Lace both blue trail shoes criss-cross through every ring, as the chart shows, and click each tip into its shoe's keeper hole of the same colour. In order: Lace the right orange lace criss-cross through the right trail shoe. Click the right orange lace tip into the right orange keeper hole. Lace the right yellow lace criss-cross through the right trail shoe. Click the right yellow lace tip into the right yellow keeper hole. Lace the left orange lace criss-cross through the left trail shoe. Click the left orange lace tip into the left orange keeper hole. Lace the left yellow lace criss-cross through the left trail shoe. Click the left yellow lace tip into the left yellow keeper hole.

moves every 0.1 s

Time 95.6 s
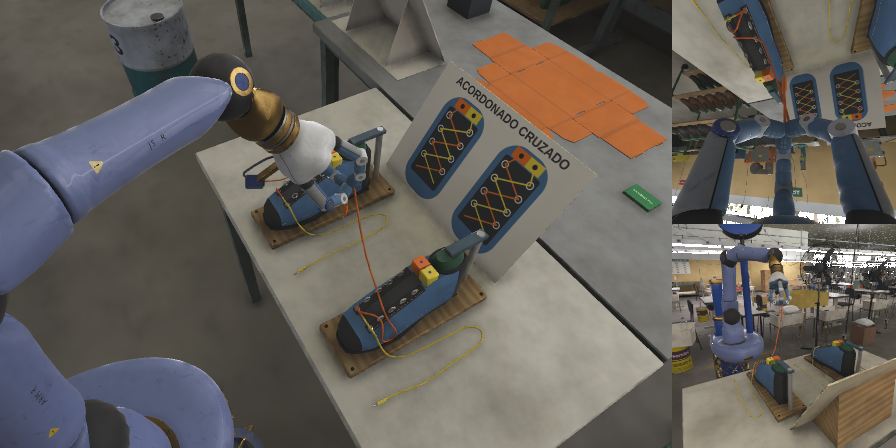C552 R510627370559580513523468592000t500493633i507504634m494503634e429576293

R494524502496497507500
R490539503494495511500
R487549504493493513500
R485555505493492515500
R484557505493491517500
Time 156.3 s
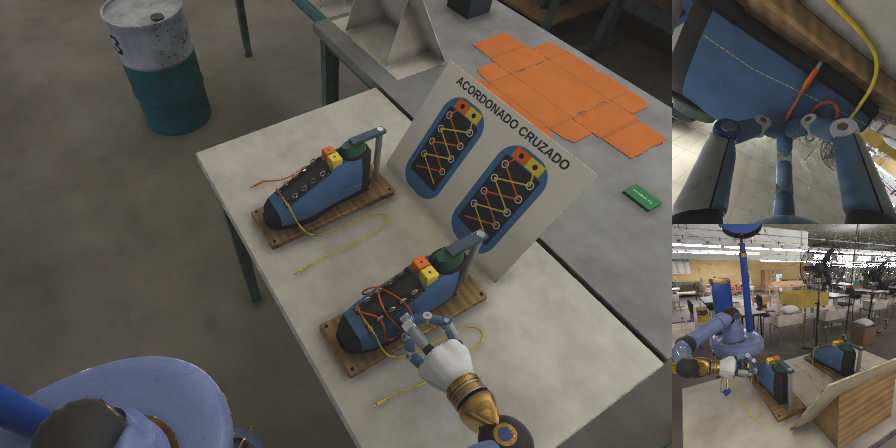C552 R540686343459525588410506457000t500494634i507505633m493505633e495679247

hold
hold
hold
R500500500
hold
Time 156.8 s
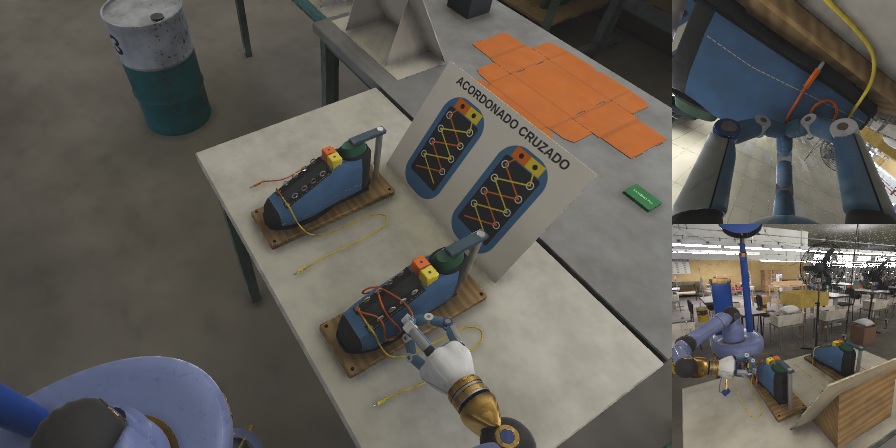C552 R540686343459525588410506457000t500494634i507505633m493505633e495679247

hold
hold
hold
hold
R502496495
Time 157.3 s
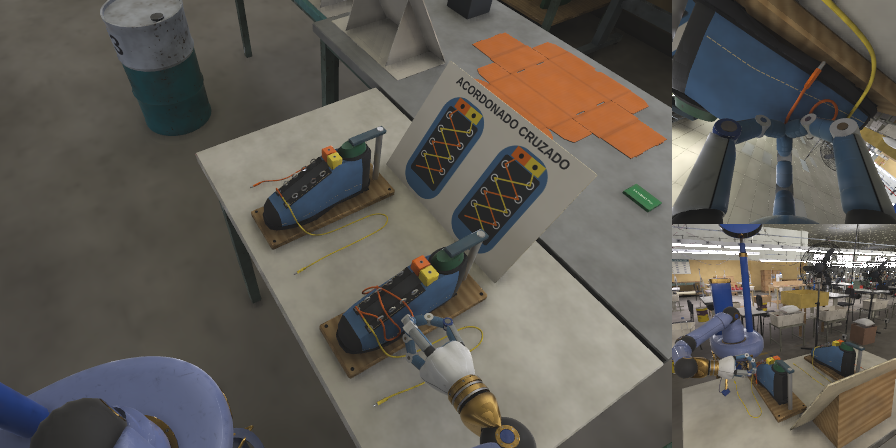C552 R540686343459525588410506457000t500494634i507505633m493505633e495679247

R505492490
R506484487
R504477487
R503467486498501501500
R502459486494503503500e501474492
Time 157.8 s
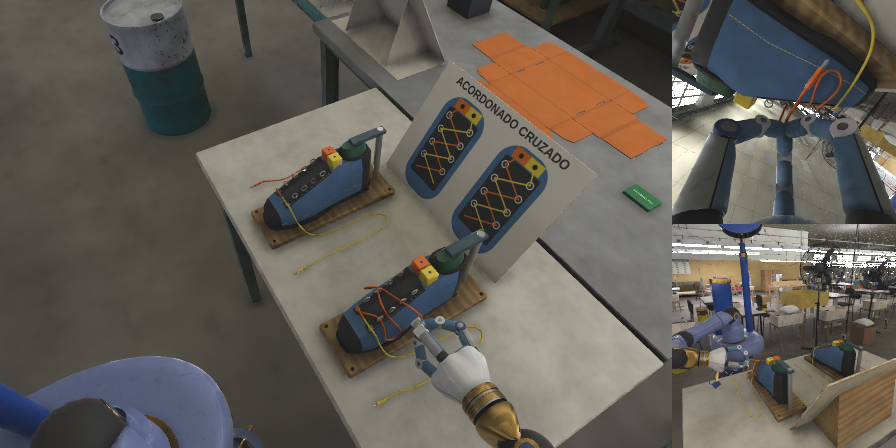C552 R542674336460526588409504458000t500494634i507506634m493505633e496673244

R500455488486507507500
R497455491479513511500
R495456493475518513500
R495458494474521513500
R495459495475525513500
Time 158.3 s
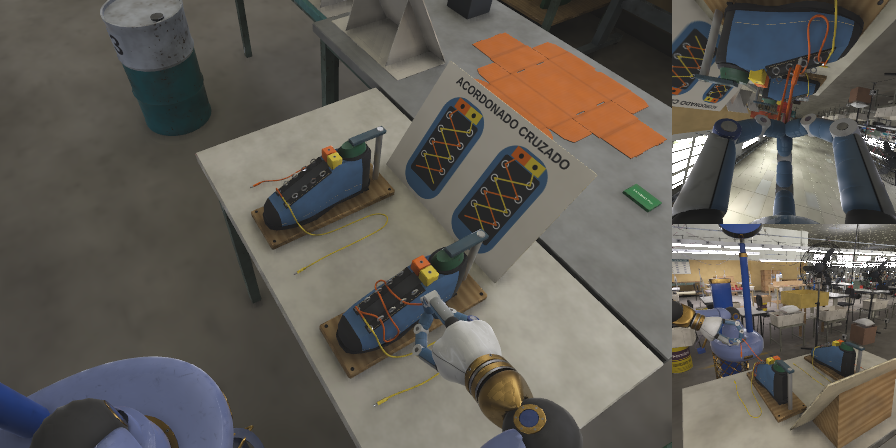C552 R541652332476554581404473489000t500494634i508505634m493505633e492645238

R494459496476527512500
R493459495478529511500
R494459496480531510500
R494459495483533508500e465439514
R494459496485534506500e463443519
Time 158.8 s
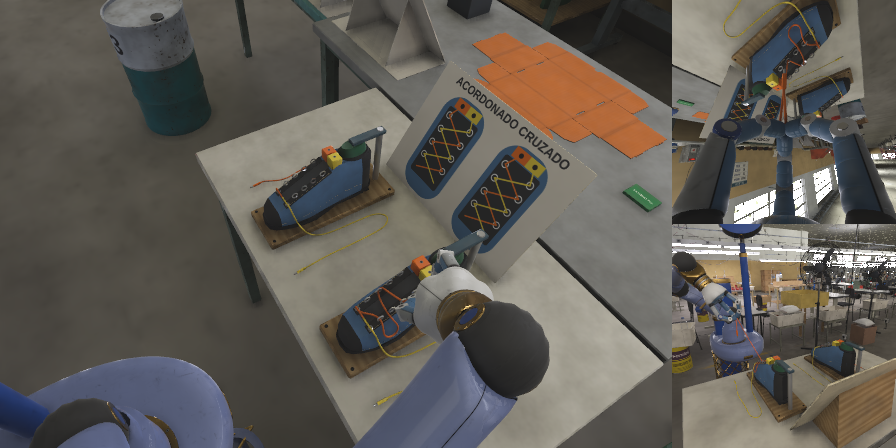C552 R538632329504578562422464552000t500494634i508505634m493505633e476610241

R494460496487536504500e459447523
R494461497489535502500
R494468498493529500500
R496477498496522499500
R499488498498512500500
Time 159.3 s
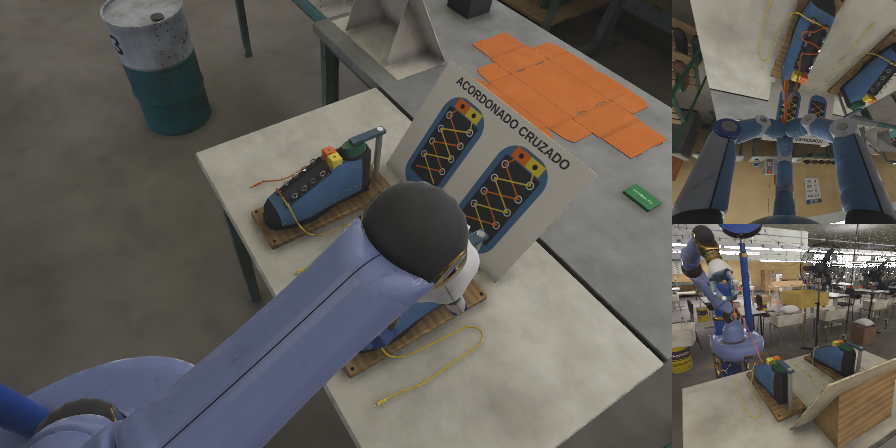C552 R536616327529586541460472587000t500494634i508505634m493505633e457588253

hold
R501500500500500500500
R500500500
hold
hold
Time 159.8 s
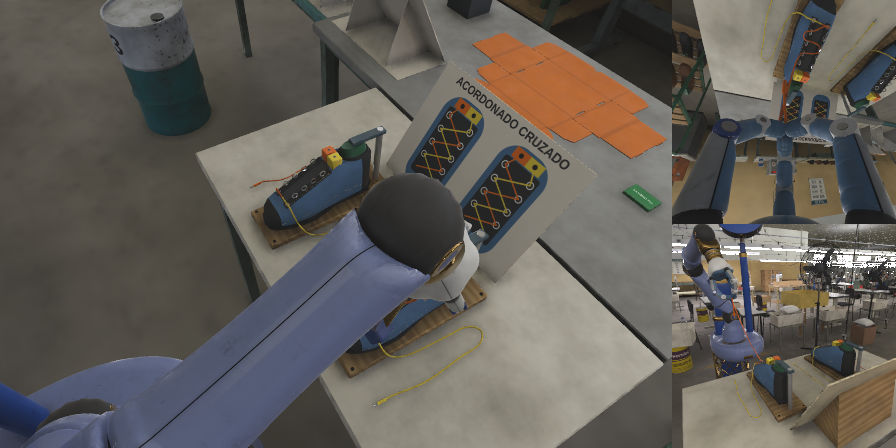C552 R536616327530586541461472588000t500494634i508505634m493505633e456587254

hold
hold
hold
hold
hold
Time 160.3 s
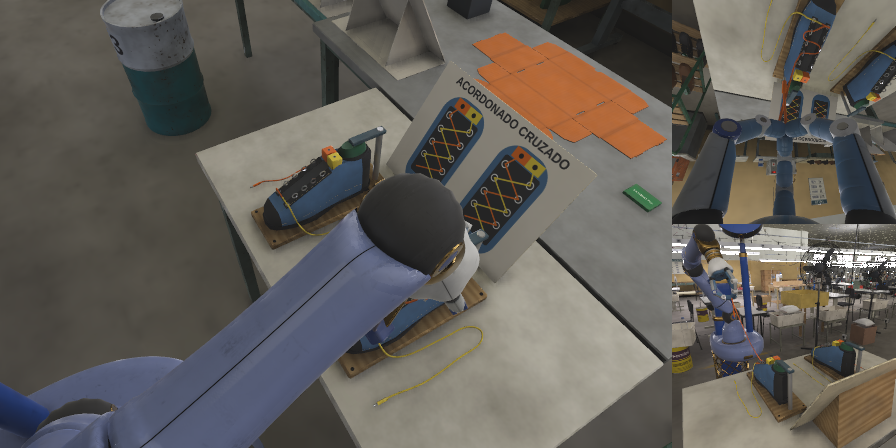C552 R536616327530586541461472588000t500494634i508505634m493505633e456587254

hold
hold
hold
hold
R499511496497497500500
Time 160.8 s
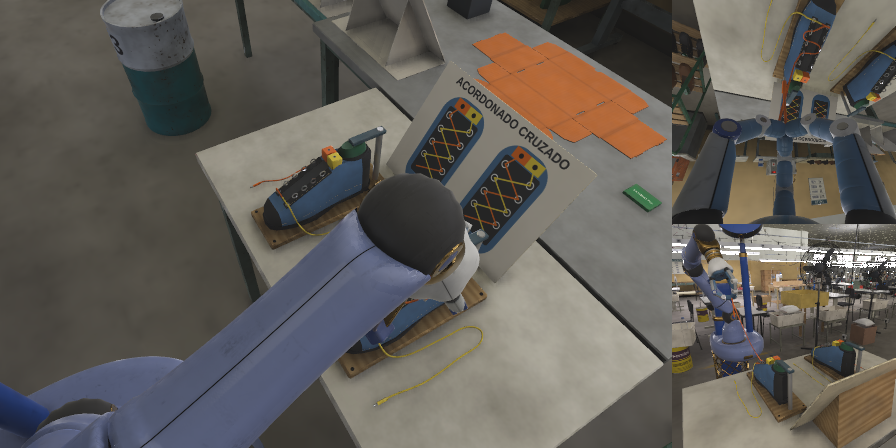C552 R536616327530587541460472588000t500494634i508505634m493505633e456587254

R498524492493493500500
R498540487489488500500
R497550484487484500500
R496557481485481501500
R496559480485480502500
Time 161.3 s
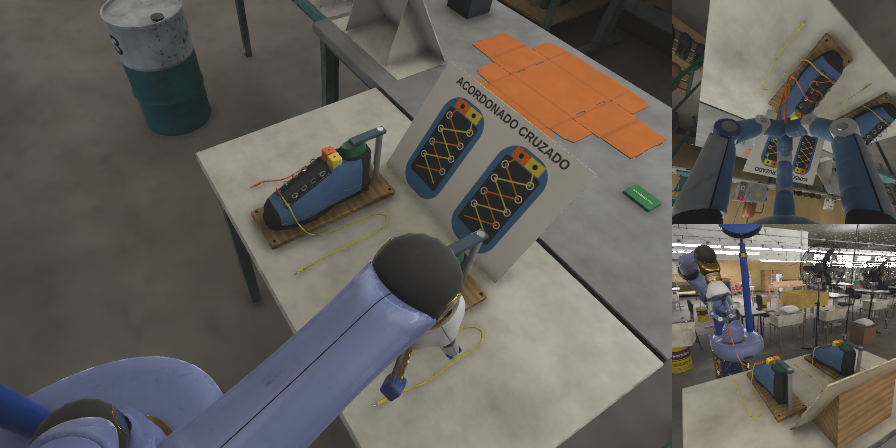C552 R535640318520594528438490578000t500494634i508505634m493505633e460591249

R496559481486480503500
R495560481486479503500
R495559481486479504500e520519492
R496560481487479504500
R498559482488480505500
